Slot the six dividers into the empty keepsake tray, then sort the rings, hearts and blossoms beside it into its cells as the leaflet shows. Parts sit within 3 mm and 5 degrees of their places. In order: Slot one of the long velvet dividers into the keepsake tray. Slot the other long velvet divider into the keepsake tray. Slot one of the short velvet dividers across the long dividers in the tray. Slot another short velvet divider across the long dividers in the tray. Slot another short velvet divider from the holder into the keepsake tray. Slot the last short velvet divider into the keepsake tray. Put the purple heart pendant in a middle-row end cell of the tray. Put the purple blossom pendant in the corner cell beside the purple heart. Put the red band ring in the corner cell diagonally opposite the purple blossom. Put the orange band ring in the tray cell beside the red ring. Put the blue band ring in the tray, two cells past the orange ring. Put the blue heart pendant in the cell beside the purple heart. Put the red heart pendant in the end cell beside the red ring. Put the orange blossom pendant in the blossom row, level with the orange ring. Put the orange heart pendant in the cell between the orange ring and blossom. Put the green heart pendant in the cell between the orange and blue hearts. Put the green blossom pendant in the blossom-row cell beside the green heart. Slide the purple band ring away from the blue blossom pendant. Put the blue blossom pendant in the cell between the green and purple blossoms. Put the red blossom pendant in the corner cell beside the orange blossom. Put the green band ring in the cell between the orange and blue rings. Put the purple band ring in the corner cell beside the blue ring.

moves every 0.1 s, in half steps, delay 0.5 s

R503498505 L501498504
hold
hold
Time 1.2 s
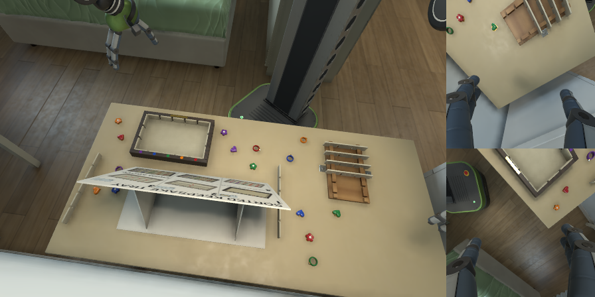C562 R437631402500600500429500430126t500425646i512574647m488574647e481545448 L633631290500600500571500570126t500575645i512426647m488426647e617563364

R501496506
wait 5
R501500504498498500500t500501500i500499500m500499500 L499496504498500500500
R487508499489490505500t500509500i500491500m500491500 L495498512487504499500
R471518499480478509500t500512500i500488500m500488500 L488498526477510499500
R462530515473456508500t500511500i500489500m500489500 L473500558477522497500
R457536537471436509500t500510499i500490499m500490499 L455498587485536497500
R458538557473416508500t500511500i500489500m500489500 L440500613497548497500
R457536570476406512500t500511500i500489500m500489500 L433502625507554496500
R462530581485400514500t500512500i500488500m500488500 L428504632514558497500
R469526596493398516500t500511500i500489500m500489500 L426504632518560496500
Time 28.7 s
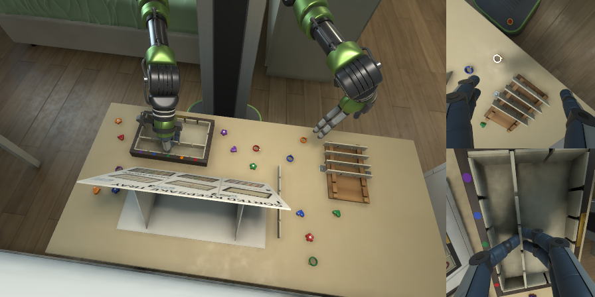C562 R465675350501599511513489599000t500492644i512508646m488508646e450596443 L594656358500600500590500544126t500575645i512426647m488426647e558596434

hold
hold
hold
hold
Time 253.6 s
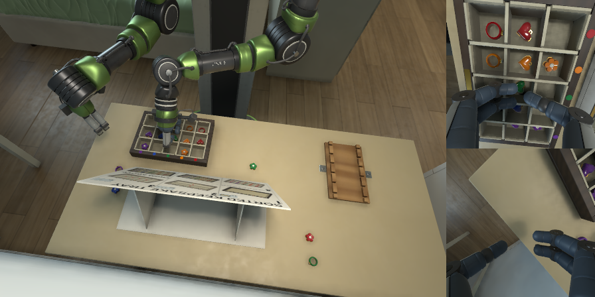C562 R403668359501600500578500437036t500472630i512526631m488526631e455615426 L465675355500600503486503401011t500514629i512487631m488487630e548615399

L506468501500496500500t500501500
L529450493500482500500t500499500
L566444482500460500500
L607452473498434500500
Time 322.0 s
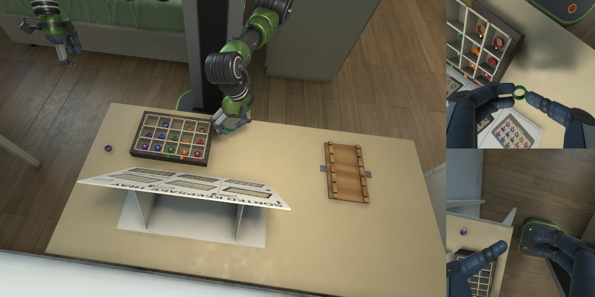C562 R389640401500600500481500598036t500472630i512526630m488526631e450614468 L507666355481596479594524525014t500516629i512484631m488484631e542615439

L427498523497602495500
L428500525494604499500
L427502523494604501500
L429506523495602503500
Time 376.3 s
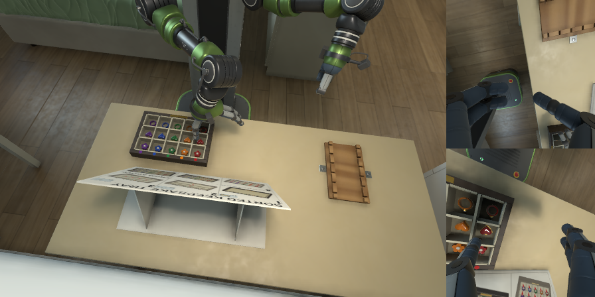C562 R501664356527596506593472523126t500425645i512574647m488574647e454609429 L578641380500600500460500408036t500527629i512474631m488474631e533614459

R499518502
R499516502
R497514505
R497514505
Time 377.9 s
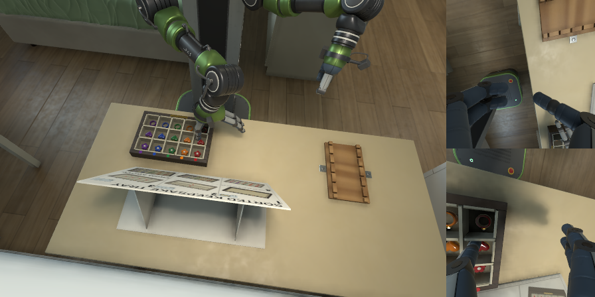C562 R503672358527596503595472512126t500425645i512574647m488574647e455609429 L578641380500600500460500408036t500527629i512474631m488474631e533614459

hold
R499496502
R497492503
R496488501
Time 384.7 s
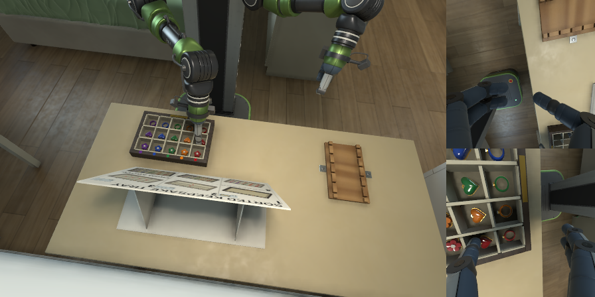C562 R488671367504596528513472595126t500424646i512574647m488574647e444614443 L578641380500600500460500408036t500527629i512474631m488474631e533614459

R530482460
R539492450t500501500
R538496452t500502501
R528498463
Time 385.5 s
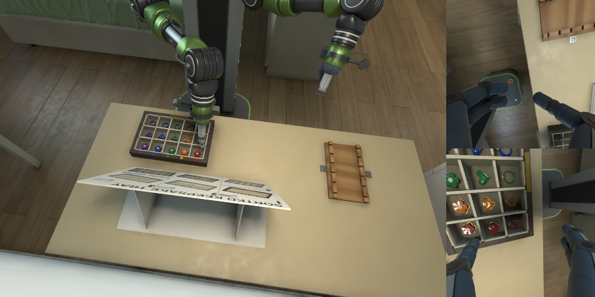C562 R493665361504596527513472595126t500423644i512574647m488574647e448612436 L578641380500600500460500408036t500527629i512474631m488474631e533614459

hold
hold
hold
R502486508500512500500
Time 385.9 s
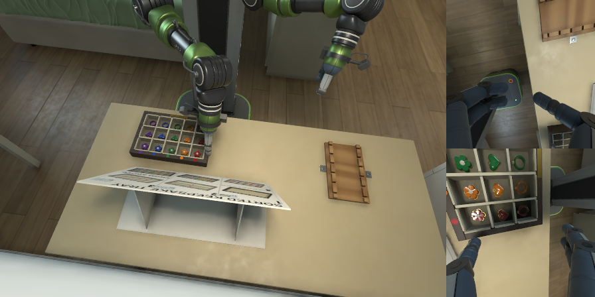C562 R497665356504596528514472595126t500425645i512574647m488574647e451610431 L578641380500600500460500408036t500527629i512474631m488474631e533614459

R506474515500526500500
R513472528498550500500
R518480541500570500500
R524490550500590500500
R527496553500598500500
R527504553500596500500
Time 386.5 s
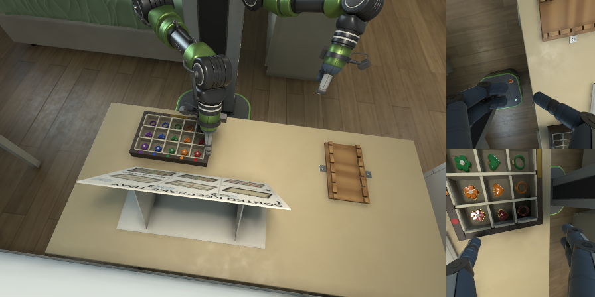C562 R497664356505596527515472595126t500425645i512574647m488574647e451611431 L578641380500600500460500408036t500527629i512474631m488474631e533614459

R524510548500588500500
R517520535502566500500
R511526522502544500500
R505524511
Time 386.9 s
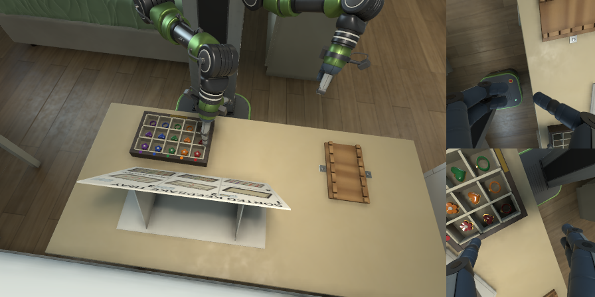C562 R500660362515596523550473582126t500425645i512574647m488574647e451611434 L578641380500600500460500408036t500527629i512474631m488474631e533614459

R501516506500508500500
R500510502
R499508502
R499512502
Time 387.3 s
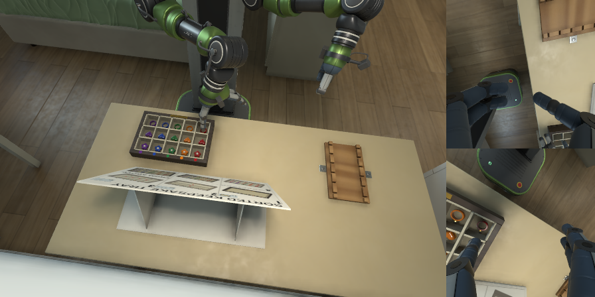C562 R505662370525596512585473545126t500425645i512574647m488574647e451612437 L578641380500600500460500408036t500527629i512474631m488474631e533614459

R499516502
R499518502
R499516502
R499512502
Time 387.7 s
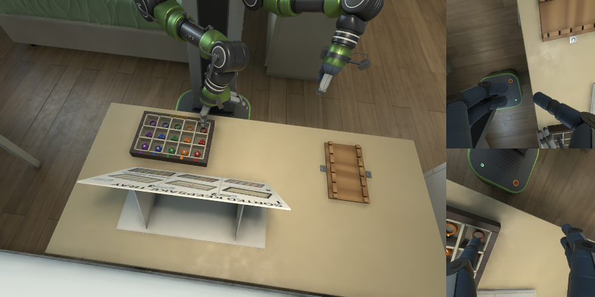C562 R506666371526596510589472536126t500425645i512574647m488574647e451612438 L578641380500600500460500408036t500527629i512474631m488474631e533614459

R499510502
R498508500
R498508500
hold
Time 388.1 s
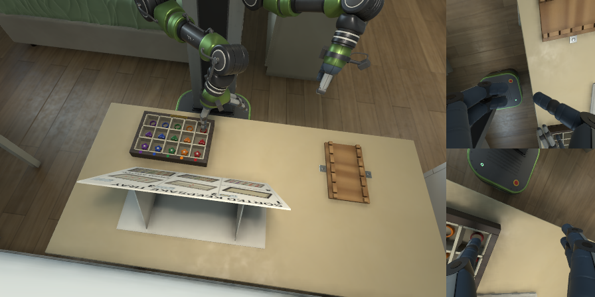C562 R506669371526596510589472536126t500425645i512574647m488574647e451612438 L578641380500600500460500408036t500527629i512474631m488474631e533614459

hold
hold
hold
R496500501
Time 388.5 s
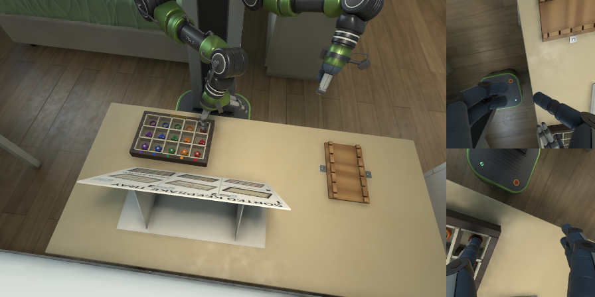C562 R506671371526596510589472536126t500425645i512574647m488574647e451612438 L578641380500600500460500408036t500527629i512474631m488474631e533614459

R494500501
R492498502
R494498501
R496500501
R498502500
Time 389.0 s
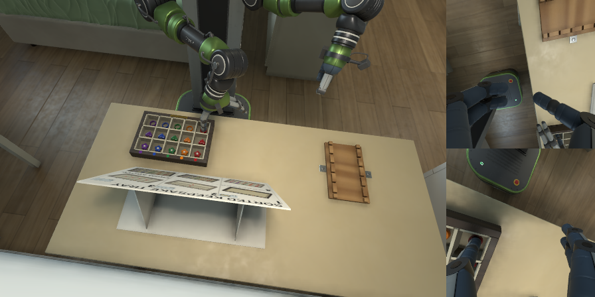C562 R506671371526596510589472536126t500425645i512574647m488574647e451612438 L578641380500600500460500408036t500527629i512474631m488474631e533614459

R498502500
hold
R500500498500506500500
R501500496500510500500t500500501
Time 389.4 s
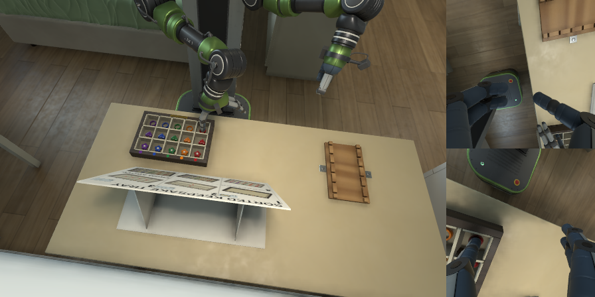C562 R505671371526596510589472536126t500425645i512574647m488574647e451612438 L578641380500600500460500408036t500527629i512474631m488474631e533614459

R501500498500510500500
R500498500
R499496502
R500492502t500501500
R500488502
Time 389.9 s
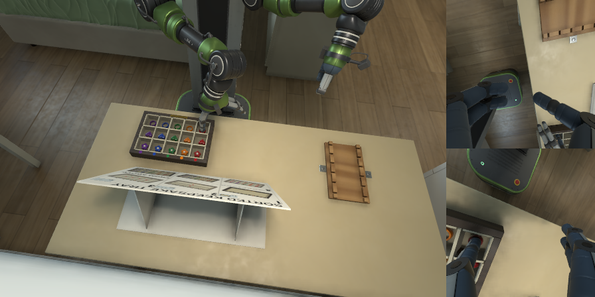C562 R505672371526596510589473535126t500425645i512574647m488574647e451612438 L578641380500600500460500408036t500527629i512474631m488474631e533614459

R500484502
R500478502
R498474500
R496472491
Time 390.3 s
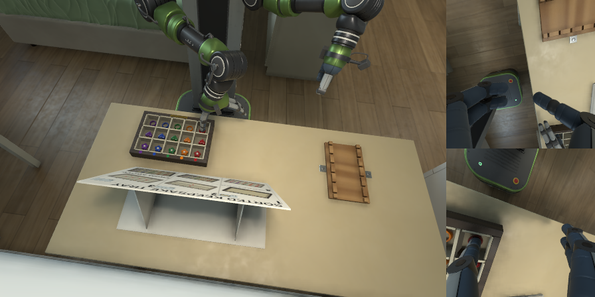C562 R505672370526596509591473532126t500425646i512574647m488574647e451612437 L578641380500600500460500408036t500527629i512474631m488474631e533614459

R488474476
R480482451
R472492433
R469498421
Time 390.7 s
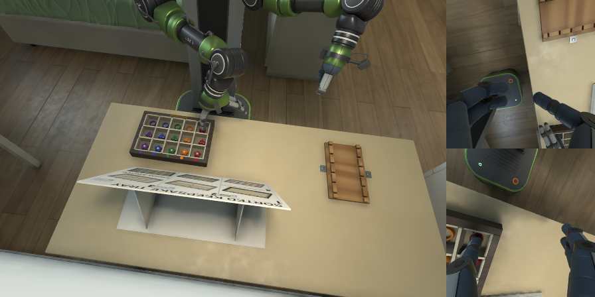C562 R505669370526596509591473531126t500425646i512574647m488574647e451612437 L578641380500600500460500408036t500527629i512474631m488474631e533614459

R469498423
R475498436
R479498454
R486498475
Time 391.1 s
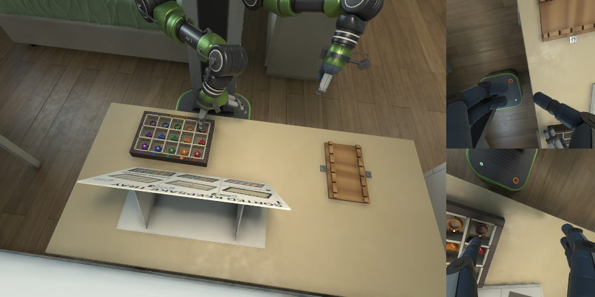C562 R504665366526596509591473532126t500425646i512574647m488574647e452611435 L578641380500600500460500408036t500527629i512474631m488474631e533614459

hold
R498498499
hold
hold
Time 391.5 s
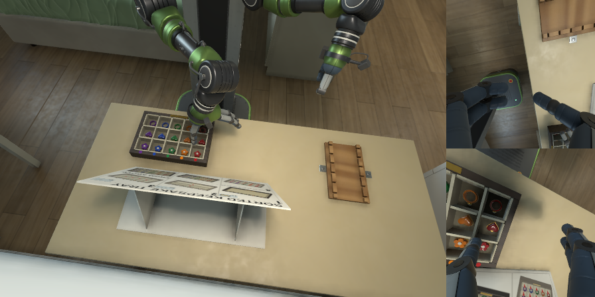C562 R499665352526596509591472532126t500425646i512574647m488574647e454608426 L578641380500600500460500408036t500527629i512474631m488474631e533614459

hold
hold
R497480503500508500500
R493462504500522500500
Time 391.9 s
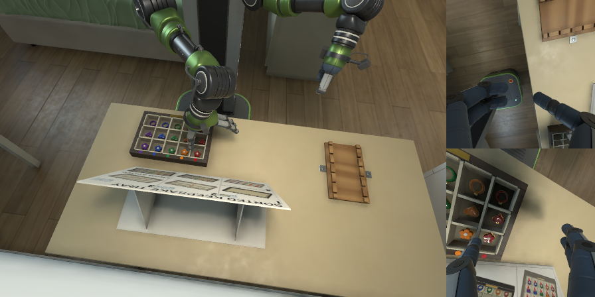C562 R497665349526596509591473532126t500425646i512574647m488574647e455608424 L578641380500600500460500408036t500527629i512474631m488474631e533614459

R486458501498546499500
R480468501495568495500
R473480500487586487500
R471488501478596478500
R470494503478598474500
R472498503481598474500
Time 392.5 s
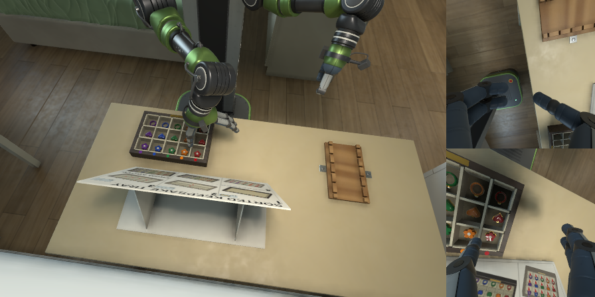C562 R496661349527596506593473524126t500425646i512574647m488574647e454608424 L578641380500600500460500408036t500527629i512474631m488474631e533614459

R471500501490598474500
R473500498494598473500
R472500496500598475500
R472500496505596476500
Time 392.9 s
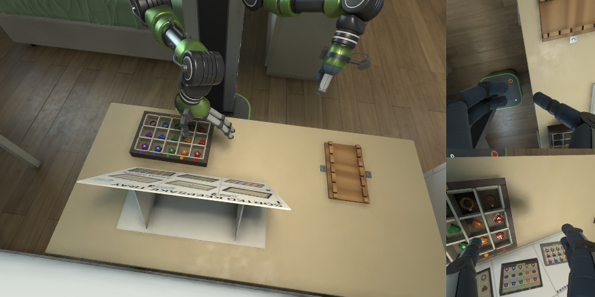C562 R492657348532593482591464478126t500425646i512574647m488574647e451610428 L578641380500600500460500408036t500527629i512474631m488474631e533614459

R472498496511596479500
R472498496516596480500
R474498494521596483500
R476500493524596488500
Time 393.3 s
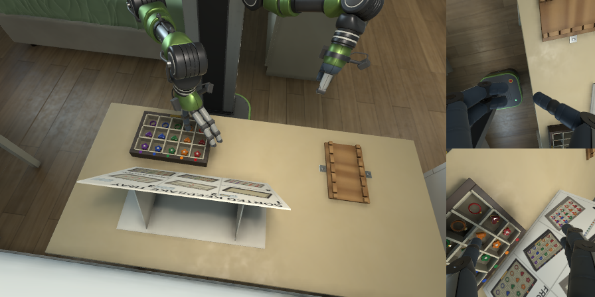C562 R487657347528586456556449435126t500425646i512574647m488574647e445613436 L578641380500600500460500408036t500527629i512474631m488474631e533614459

R475500491530598495500
R476504493533598500500
R477510491531594501500
R480520494525584502500
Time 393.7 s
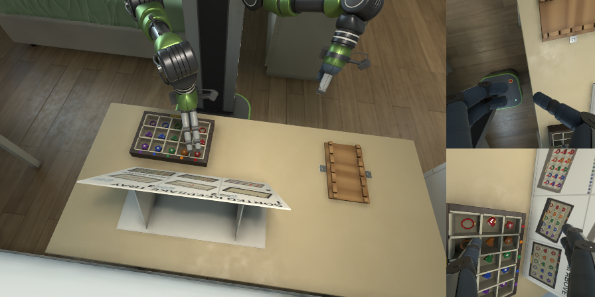C562 R482657346510586451502450413126t500425646i512574647m488574647e444613437 L578641380500600500460500408036t500527629i512474631m488474631e533614459

R485530497515562501500
R488536501506538501500
R494528501502518500500
hold
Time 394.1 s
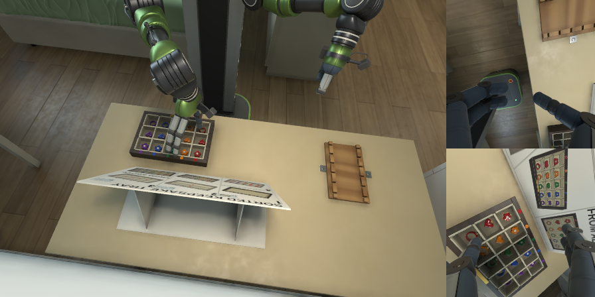C562 R478658345488594468449466421126t500425646i512574647m488574647e445611430 L578641380500600500460500408036t500527629i512474631m488474631e533614459

hold
hold
hold
hold
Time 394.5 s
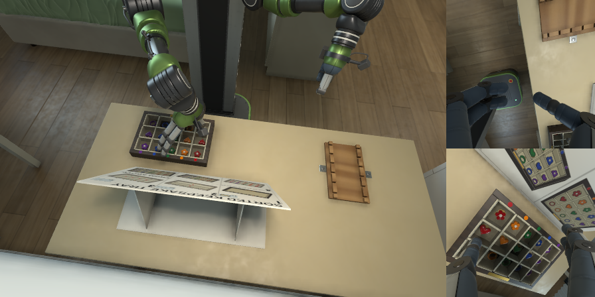C562 R475664344478596483424472441126t500425646i512574647m488574647e446609425 L578641380500600500460500408036t500527629i512474631m488474631e533614459

hold
R497496505500506500500
R496492509500510500500
R494496510500514500500
R492504510500512500500
R494514508
R497518505
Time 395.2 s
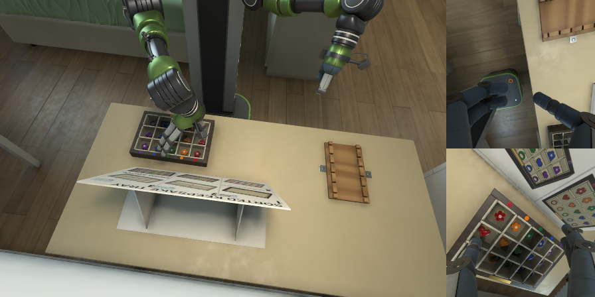C562 R475665344478596484423472442126t500425646i512574647m488574647e446609425 L578641380500600500460500408036t500527629i512474631m488474631e533614459

R499520502
R500518502
R500516502
R500514502
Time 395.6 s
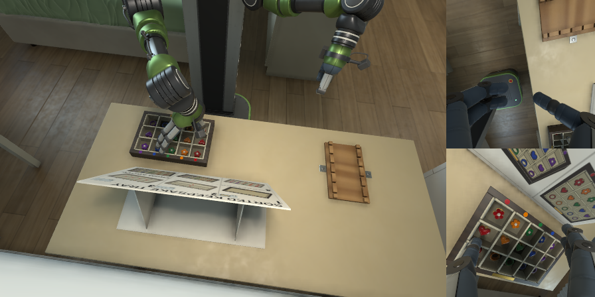C562 R474665345477596485419473448126t500425646i512574647m488574647e446610426 L578641380500600500460500408036t500527629i512474631m488474631e533614459

R502512501
R504508501
R502506501
R500504502
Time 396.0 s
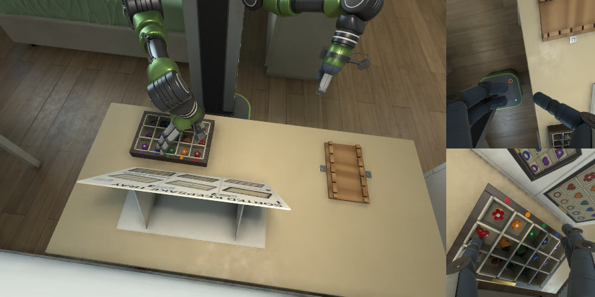C562 R474668346477596486419473449126t500425646i512574647m488574647e445610426 L578641380500600500460500408036t500527629i512474631m488474631e533614459

R499502502t500499499
R494502501
R492500502
R492500502t500499500
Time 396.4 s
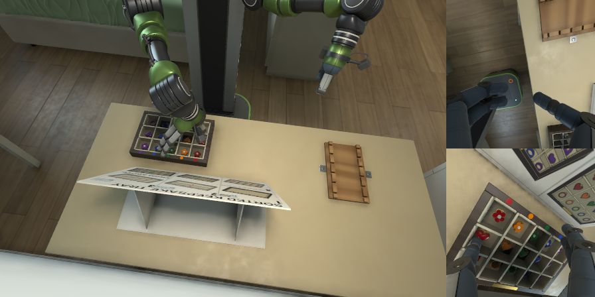C562 R475670345477596486419472449126t500426646i512574647m488574647e446610426 L578641380500600500460500408036t500527629i512474631m488474631e533614459

R492500502
R492500502
hold
Rt500502501
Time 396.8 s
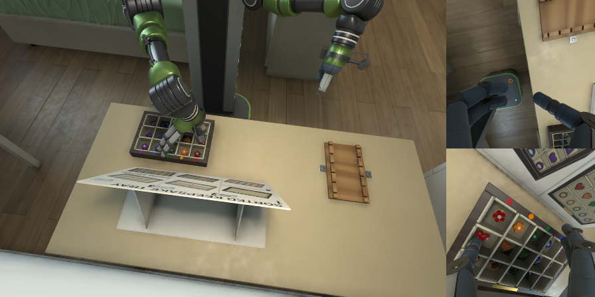C562 R474671345477596486419473449126t500425645i512574647m488574647e445610426 L578641380500600500460500408036t500527629i512474631m488474631e533614459

R499496502
R499494502
R499490502498500500500t500502501
R499486502t500501500
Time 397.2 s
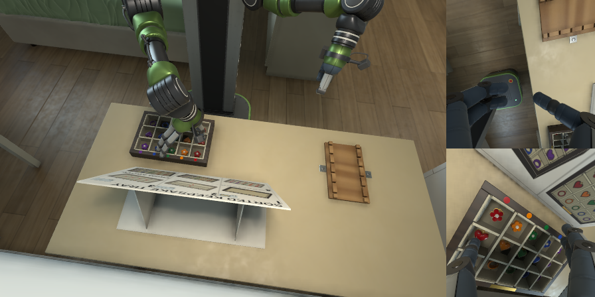C562 R473671346477596486419473449126t500423645i512574647m488574647e445610427 L578641380500600500460500408036t500527629i512474631m488474631e533614459

R500480502
R501476504
R502476518
R502478536
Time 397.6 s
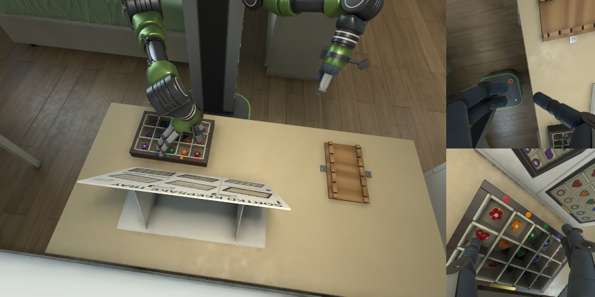C562 R473670346477596486419473449126t500425646i512574647m488574647e445610427 L578641380500600500460500408036t500527629i512474631m488474631e533614459

R505484565
R505492583
R505498581
R505500563
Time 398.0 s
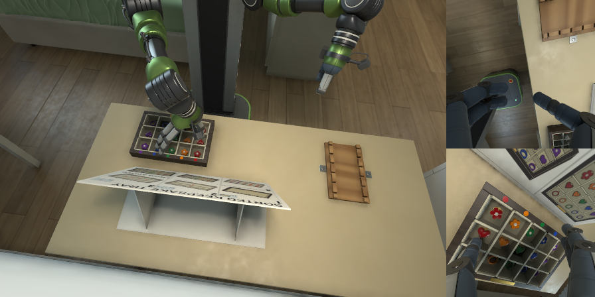C562 R473667346477596485419472449126t500426646i512574647m488574647e445610427 L578641380500600500460500408036t500527629i512474631m488474631e533614459

R502500536
R502500518
hold
hold
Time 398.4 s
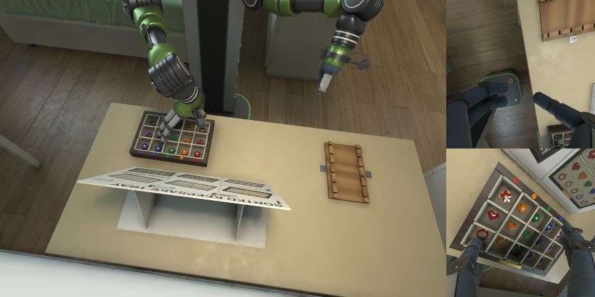C562 R474665357477596485419472449126t500425646i512574647m488574647e443613435 L578641380500600500460500408036t500527629i512474631m488474631e533614459

hold
hold
hold
hold
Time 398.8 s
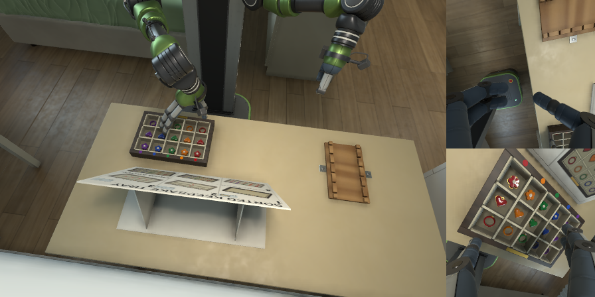C562 R475665363477596485419472449126t500425646i512574647m488574647e441614442 L578641380500600500460500408036t500527629i512474631m488474631e533614459

R499478504
R496452511
R491430541498500499500
R481422574
R469432614495500497500
R462446636493500497500
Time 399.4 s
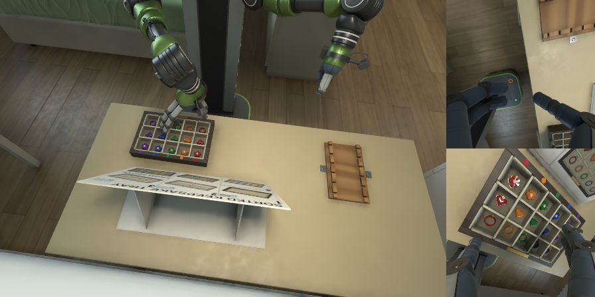C562 R475665363477596485419472449126t500425646i512574647m488574647e441614442 L578641380500600500460500408036t500527629i512474631m488474631e533614459

R460462643
R463472632
R471480603502500501500
R480486573
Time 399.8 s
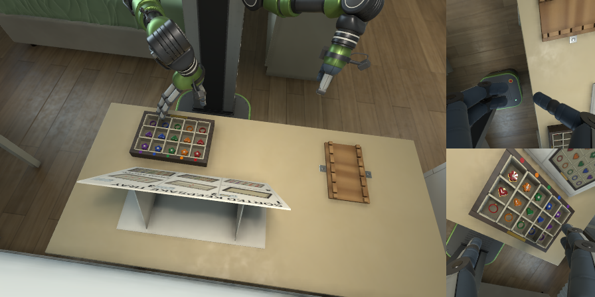C562 R473653371478596484418472449126t500425646i512574647m488574647e439615447 L578641380500600500460500408036t500527629i512474631m488474631e533614459

R491492539
R496498517
hold
hold
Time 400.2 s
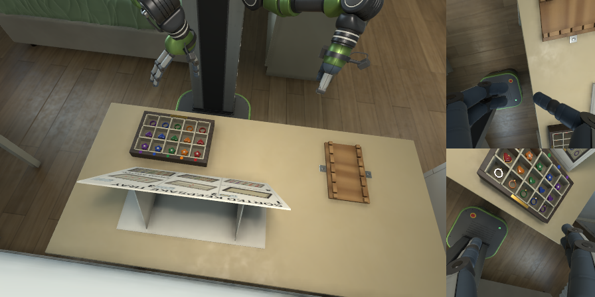C562 R467646395479596481418472450126t500425646i512574647m488574647e429615469 L578641381500600500460500408036t500527629i512474631m488474631e533614459

hold
hold
hold
hold
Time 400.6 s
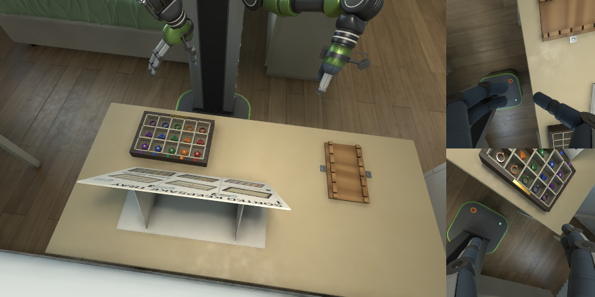C562 R465645402478596482418472450126t500425646i512574647m488574647e425613476 L578641380500600500460500408036t500527629i512474631m488474631e533614459

hold
hold
hold
hold
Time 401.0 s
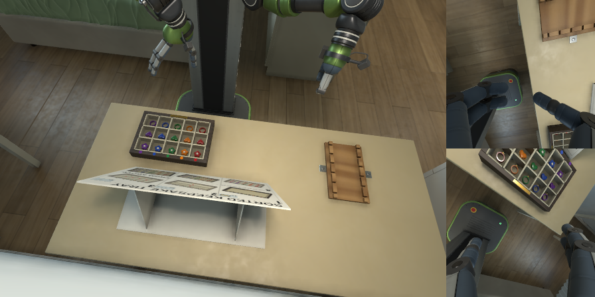C562 R465645402478596482418472450126t500425646i512574647m488574647e425613476 L578641380500600500460500408036t500527629i512474631m488474631e533614459

hold
hold
hold
hold
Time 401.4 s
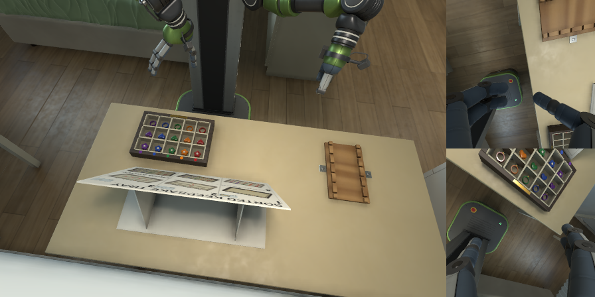C562 R465645402478596482418472450126t500425646i512574647m488574647e425613476 L578641380500600500460500408036t500527629i512474631m488474631e533614459

done
